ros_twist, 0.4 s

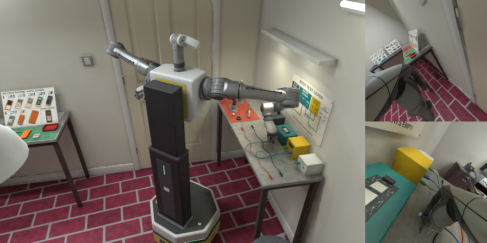R 385 -495 826, 1 -2 -100, -78 -62 0, 0, tips 18 42 123, 19 63 122, 7 48 68, -11 46 60. L 203 498 982, 4 9 -100, 58 -81 -5, 15, tips 16 -29 122, 18 -73 124, 7 -47 80, -11 -43 71. Base. Camera -1066 -830 1894, 68 50 -53, 57 -82 -5

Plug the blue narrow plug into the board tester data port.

right_twist: {linear: {x: -0.014, y: 0.013, z: -0.045}, angular: {x: -0.02, y: 0.05, z: 0.00}}
right_gripper: {position: 0.000}
right_thumb: {thumb_x: -0.008, thumb_y: -0.029, thumb_z: 0.019}
right_index: {index_x: -0.003, index_y: 0.022, index_z: 0.010}
right_middle: {middle_x: 0.000, middle_y: 0.000, middle_z: 0.000}
right_ring: {ring_x: 0.000, ring_y: 0.000, ring_z: 0.000}
left_twist: {linear: {x: 0.000, y: 0.000, z: 0.000}, angular: {x: 0.00, y: 0.00, z: 0.00}}
left_gripper: {position: 0.015}
left_thumb: {thumb_x: 0.000, thumb_y: 0.000, thumb_z: 0.000}
left_index: {index_x: 0.000, index_y: 0.000, index_z: 0.000}
left_middle: {middle_x: 0.000, middle_y: 0.000, middle_z: 0.000}
left_ring: {ring_x: 0.000, ring_y: 0.000, ring_z: 0.000}
cmd_vel: {linear: {x: 0.000, y: 0.000}, angular: {z: 0.000}}
